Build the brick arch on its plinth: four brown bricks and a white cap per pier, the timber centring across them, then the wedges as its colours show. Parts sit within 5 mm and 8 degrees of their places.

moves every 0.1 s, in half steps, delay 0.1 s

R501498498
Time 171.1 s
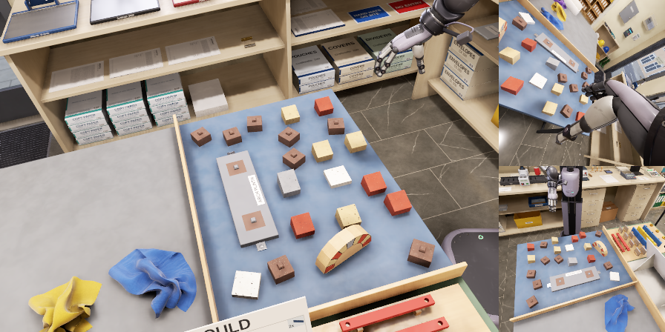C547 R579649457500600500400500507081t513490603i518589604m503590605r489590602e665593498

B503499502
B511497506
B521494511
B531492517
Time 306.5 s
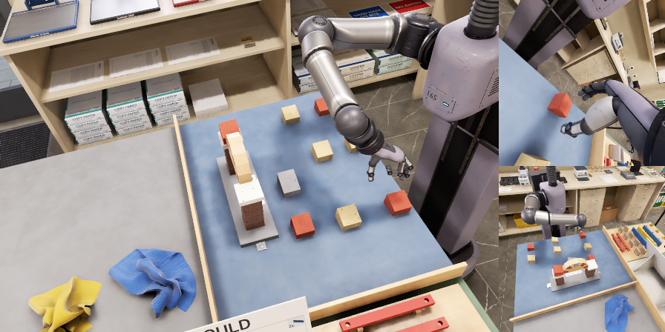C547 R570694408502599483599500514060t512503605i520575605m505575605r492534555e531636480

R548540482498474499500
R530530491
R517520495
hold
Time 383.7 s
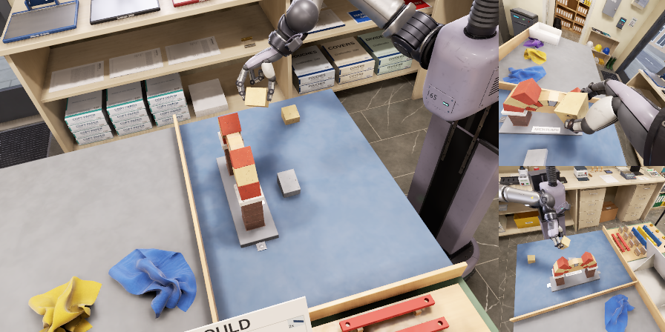C547 R489642434495587451401501512043t511511605i519566605m505567605r492536547e544613521

R442512409462448500500
R451538421466452498500
R464554442474464497500t503523495i500490499
R478556464484478497500
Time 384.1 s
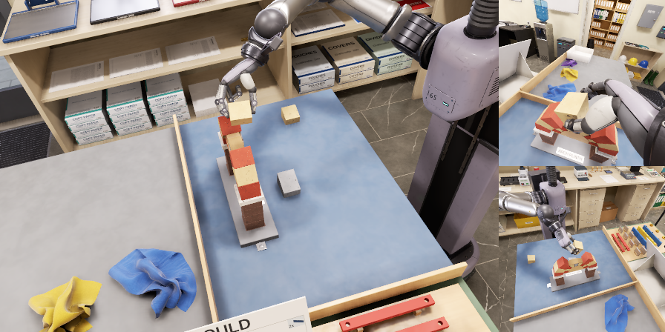C547 R479645418514574434402500479043t511511605i520566605m505567605r492536547e537621515

R491546480491490498500
R500528490
R504514495
R504506498
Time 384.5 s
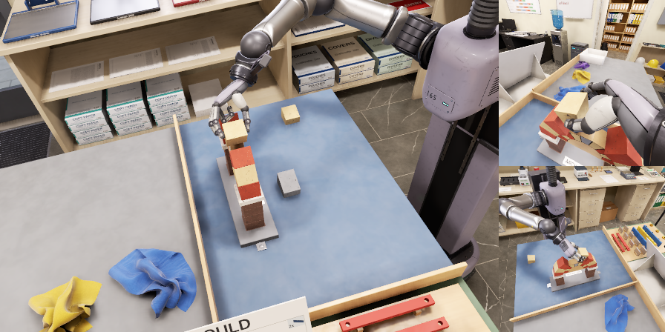C547 R478651415518571432403500474043t512512604i520567605m505567605r492536547e535625513

hold
hold
hold
hold
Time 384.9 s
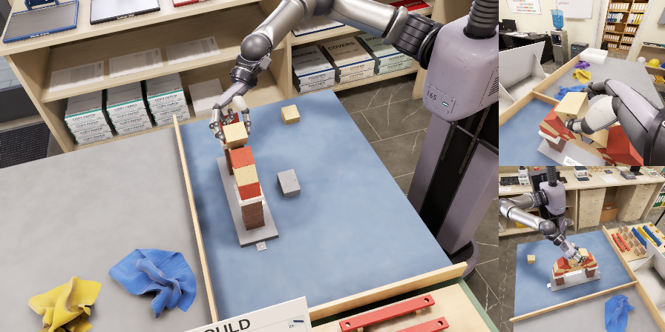C547 R478652415518571432403500475043t512512604i520567605m505567605r492536547e535625513

hold
hold
R504496501
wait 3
R504512498500502500500
R504526498e497512503
R504532498t504522496i499489499e496516505
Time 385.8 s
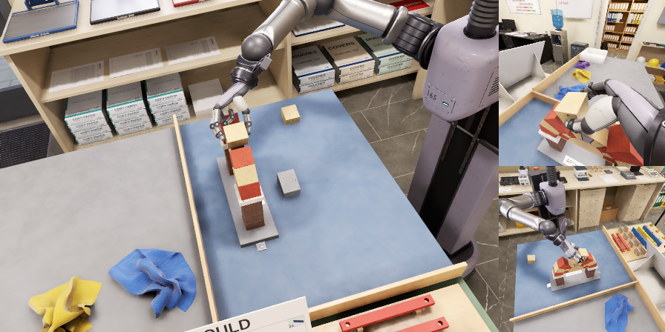C547 R478654415518571432403500475043t512512604i520567605m505567605r492536547e535625514

R504528498
R503516497
R504510498
Rt501523495
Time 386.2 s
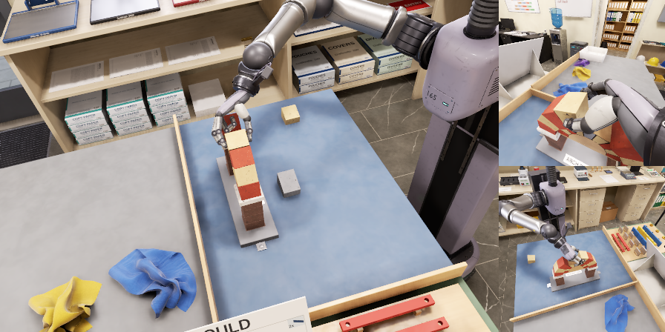C547 R478658415518571432403500475043t514511605i520567606m505566605r492536547e534627514

hold
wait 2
Rt501512498i499494499m500494499
R501496498t501500500i500499500m500499500
Rt500499500i500502500m500501500
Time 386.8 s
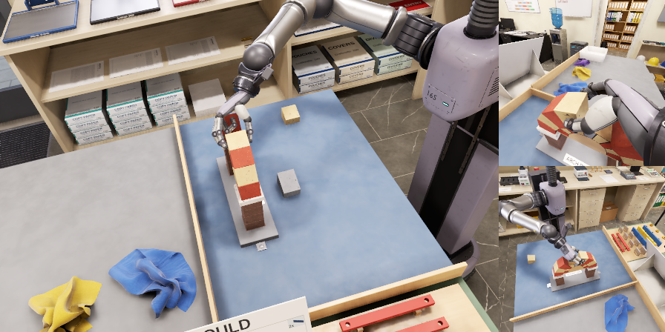C547 R478658415518571432403500475045t513509604i520567606m506567605r492536547e534627514

R501490498t500498500i500503500m500503500
R504472498t500497500i500504500m500504500
R504448501t500493500i500507500m500508500r500499502
R510418513t500495500m500506500r500499504
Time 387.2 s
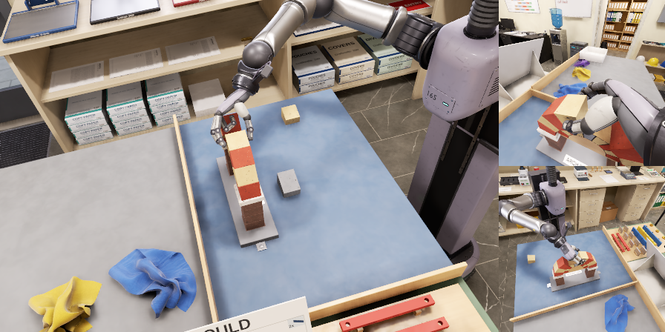C547 R478655415518571432403500475053t513506605i520572606m506572605r492535547e535626514

R514398530i500503500r500498505
R525408567r500499505
R537440603502500501500r500500504e535510590
R546484628r500500503
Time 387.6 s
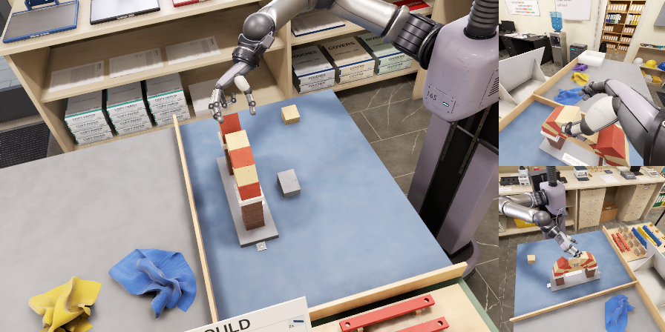C547 R481640424517571432403500476060t513503604i520575606m506575605r492534554e539623522

R548520634503500503500
R547548632t500501500
R547564629504498501500
R545576625
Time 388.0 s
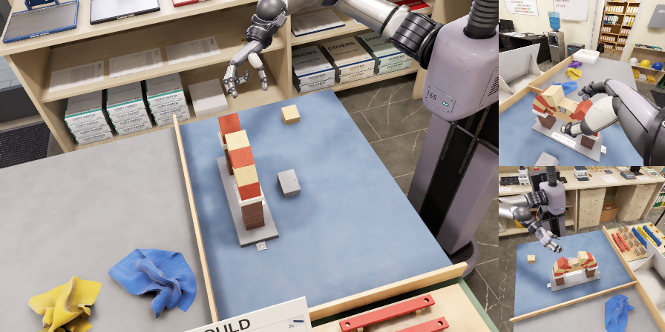C547 R489646448516572433403499476059t513503604i520575606m506575605r492534555e548634542

R545582622506498499500
R542588619
R542590617
R541594614504498501500
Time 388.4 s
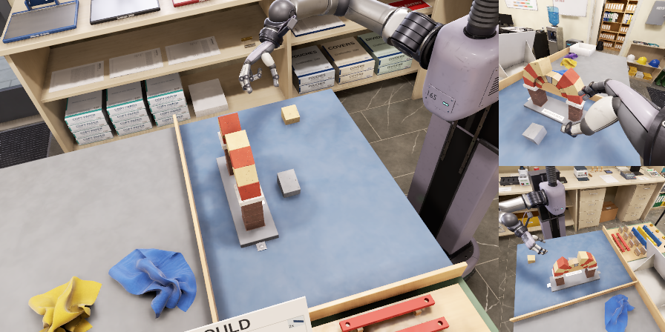C547 R497663471516574434403500475059t513504604i520575606m506575605r492534555e562651555

R540596613
R538598611504498501500
R538598611
R538600608506500499500
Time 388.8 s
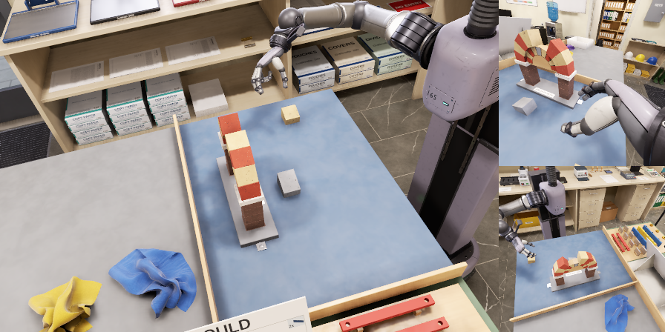C547 R503679491516575436403499475059t513504604i520575606m506575605r492534555e579667560

R536600607
R536598599
R533590586503498500500
R525574564
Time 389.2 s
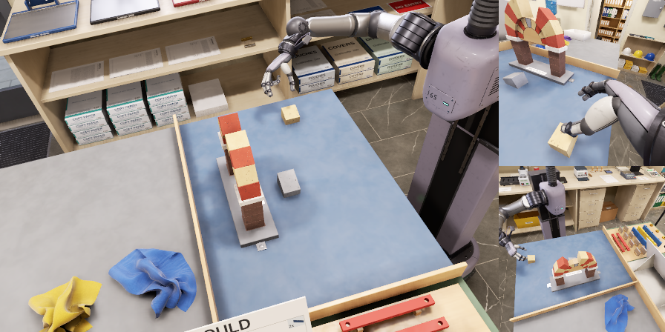C547 R508694506516576437403500475059t513504604i520575606m506575605r492534555e594675560

R518556541
R510536519
R506522505
hold
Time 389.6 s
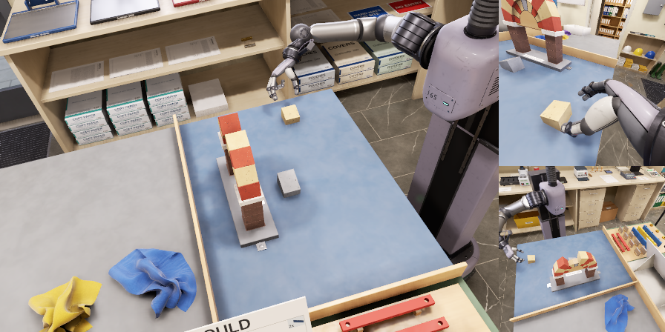C547 R511702512517576437403500474059t513504604i520575606m506575605r492534555e598677559

hold
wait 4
R497500497
hold
hold
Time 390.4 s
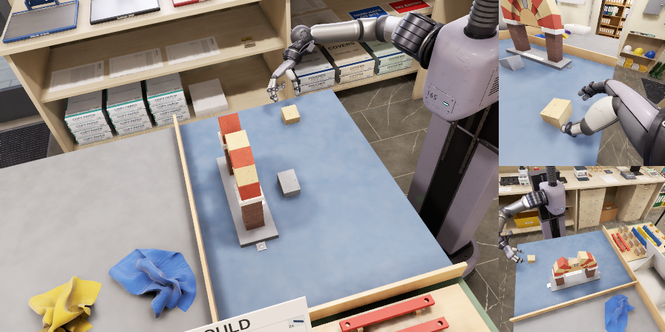C547 R511703511517576437403500474059t513504604i520575606m506575605r492534555e598677559

R500498497
R500498497
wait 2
R504512485502502501500
R507526472
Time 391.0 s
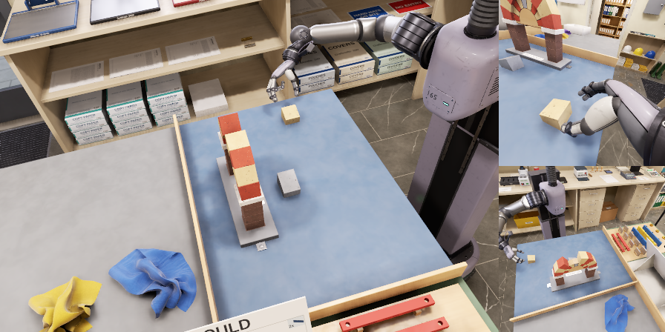C547 R511703511516576438403500474059t513504604i520575606m506575605r492534555e598677559

R510540459e507512495
R510548456e502512494
R509542461e502512494
R508534471t500504500i500497500m500496500e501508496
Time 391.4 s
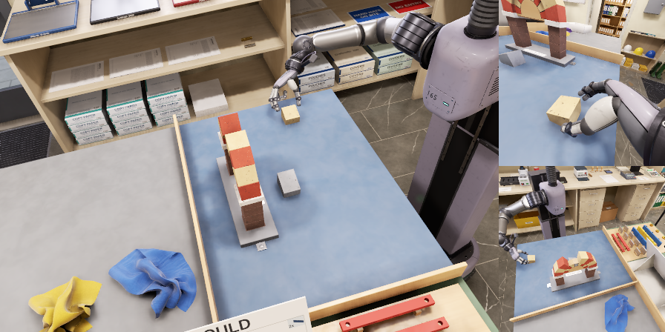C547 R512710504516577438403499475059t513504604i520575606m506575605r492534555e599679558

R505520481t500512500i500489500m500488500e501504498
R504512488t500512500i500489500m500488500e500500500
Rt500511500i500489500m500488500
R501502496501500498500t500503499i500499499m500499499
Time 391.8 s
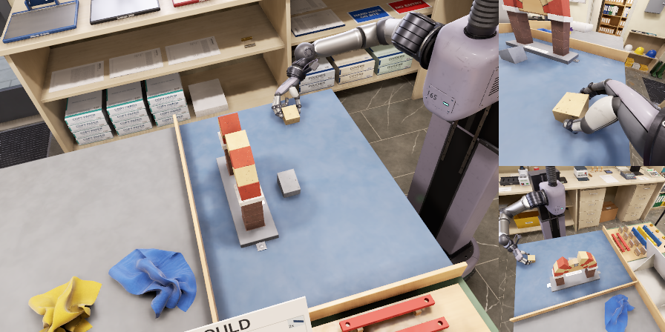C547 R513713502516577438403499475044t513510605i520567606m506566606r492534555e599679558

Rt500513498i499496499m499496498r500500498
Rt501522496i499493498m499493497
Rt501523496i499491499m499490498r500500497
Rt501523496i499489499m500489498
Rr500500498
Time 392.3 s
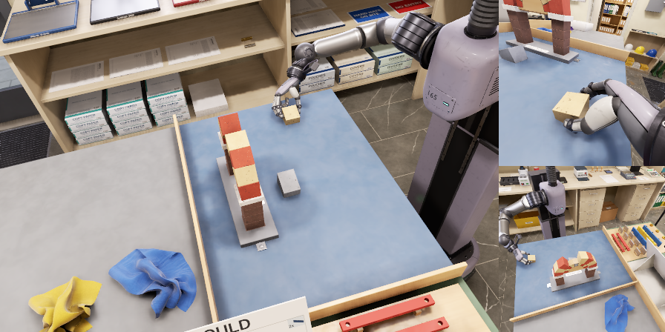C547 R513713502516577438403500475043t514511604i520567605m506567605r492534552e599679558

Rr500500498
Rr500500498
hold
Rr500500498
hold
R500490497
R499472494t500523495r500501499
R492440481504500501500e485486506
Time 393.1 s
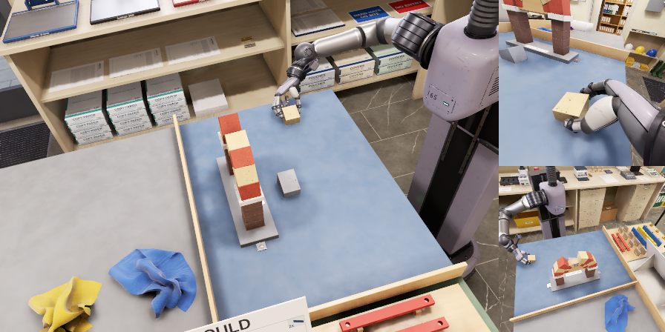C547 R513711502516577438403500475043t512511604i520567605m506567605r492534548e599678558

R480408461509500502500e460472511
R471384440516500505500e430454513
R464374427525500507500t503522496m499488497r500501499e406438511
R462372417531500510500e387424503
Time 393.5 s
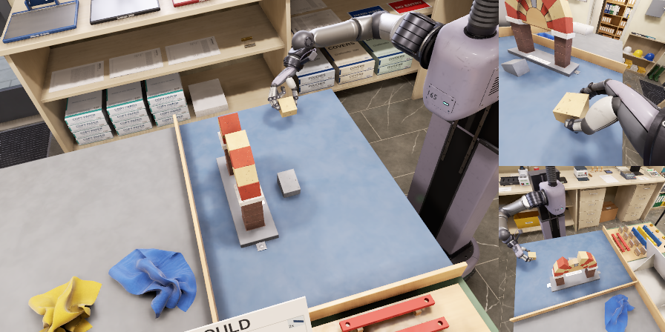C547 R509695494515582445403500475043t512512604i520567605m506567605r492535548e589672560

R460372413534500509500e374414490
R460372410536502509500
R460372410538502510500
R458374409538502510500
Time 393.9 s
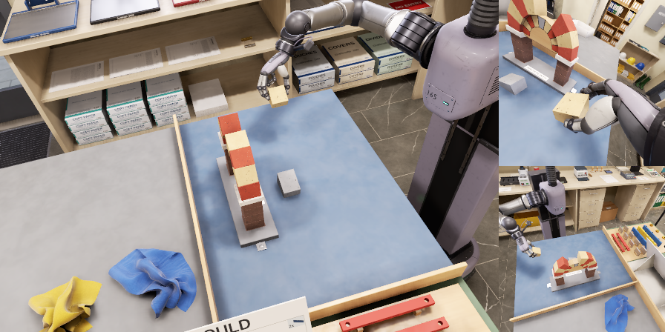C547 R500671479509594466403501475043t513511604i520567605m505567605r492536547e567655557

R458376406537500512500
R458378403537500512500
R459382402538500510500
R457386398538500510500e432382372
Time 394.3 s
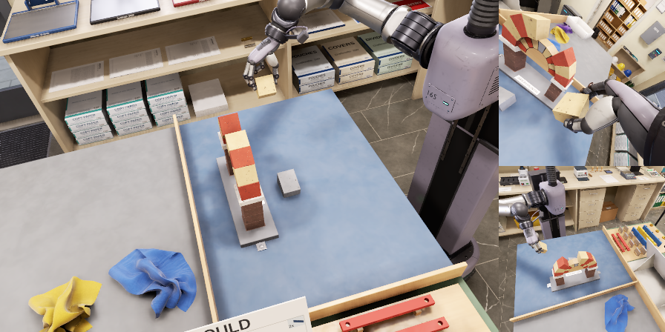C547 R492651464504599488403501476043t513511604i520567605m505567605r492536547e549632542

R455390394538500510500e447390356
R453402387538498510500
R448412380537498512500
R447444379535500511500
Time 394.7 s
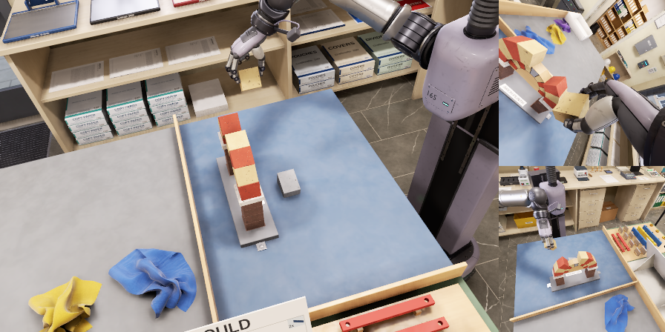C547 R484636448499600508403501475043t513511604i520567605m505567605r492536547e541614515

R448486383535500511500
R454534401532500511500
R466576428531500510500e487526399
R477590458524500509500e484536443
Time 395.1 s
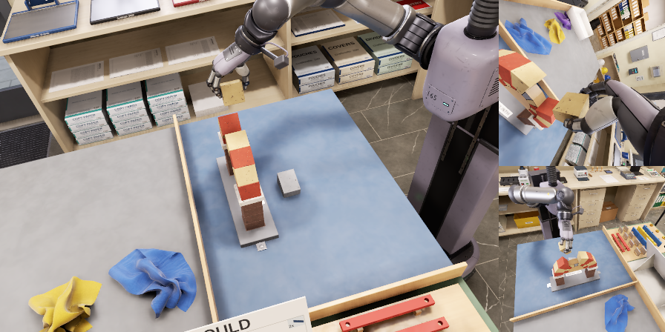C547 R476639431494596527403501476043t513511604i520567605m505567605r492536547e539611489

R488582483
R497558495
R503534500502498501500
R503516500
